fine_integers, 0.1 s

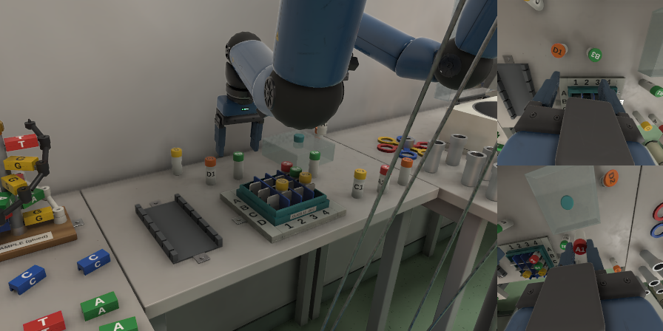R 492 -187 165, 1 -1 -100, -1 -100 1, 25. L 495 76 109, 15 -3 -99, -17 -98 1, 75. Base. Camera -217 525 452, 75 -51 -42, -55 -84 3
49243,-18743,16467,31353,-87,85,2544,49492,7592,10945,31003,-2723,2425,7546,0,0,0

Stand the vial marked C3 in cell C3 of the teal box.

47677,-12775,16537,31418,-65,38,30,54494,10786,10901,30768,-3524,3364,7546,-17,-1,0
